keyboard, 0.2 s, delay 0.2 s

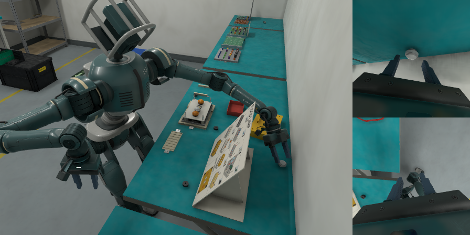R -288 673 562, 1 100 0, -100 1 1, 44. L 490 786 819, 31 76 -57, 87 0 49, 58. Base. Camera 826, 1 57 82, 100 -2 0

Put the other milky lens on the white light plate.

L> f4 s1
